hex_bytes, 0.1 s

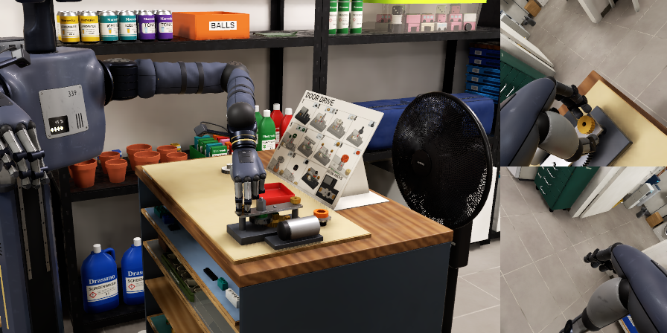R -374 285 909, 0 100 0, 82 0 -58, 96, tips 15 -12 123, 21 106 124, 4 106 125, -13 107 122, -28 104 102. L -20 497 1313, 0 100 1, -15 -1 99, 31, tips 15 -24 124, 23 -70 125, 6 -70 125, -10 -41 64, -22 -40 58. Base. Camera 590, 0 29 96, 100 0 0

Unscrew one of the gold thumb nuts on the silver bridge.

8008008008008008000008008008008008008008008008008008008008008008008058077FE7FF7FE9BAADD800800800800800800800800800800800800800800800800800800
